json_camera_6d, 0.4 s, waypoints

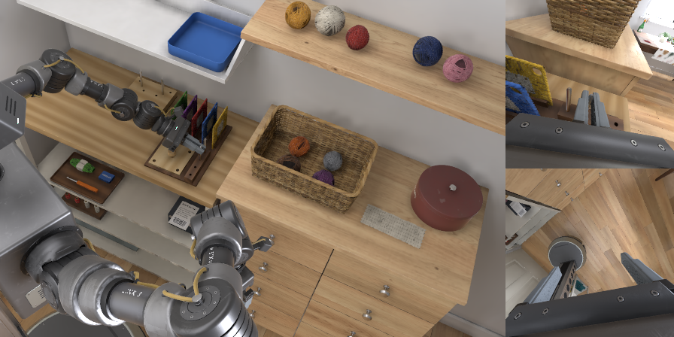R -60 269 1147, -9 60 79, 68 62 -39, 110. L -174 -66 1699, 82 52 25, -29 75 -60, 7. Base. Camera 1415, 9 -60 -79
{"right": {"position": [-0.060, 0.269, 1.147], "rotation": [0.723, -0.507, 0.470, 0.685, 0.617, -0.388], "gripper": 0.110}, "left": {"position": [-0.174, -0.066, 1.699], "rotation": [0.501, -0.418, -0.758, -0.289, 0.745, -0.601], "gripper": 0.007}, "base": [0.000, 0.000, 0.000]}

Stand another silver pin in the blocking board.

{"right": {"position": [-0.060, 0.269, 1.147], "rotation": [0.723, -0.507, 0.470, 0.685, 0.617, -0.388], "gripper": 0.110}, "left": {"position": [-0.173, -0.086, 1.674], "rotation": [0.503, -0.422, -0.754, -0.276, 0.748, -0.603], "gripper": 0.000}, "base": [0.000, 0.000, 0.000]}
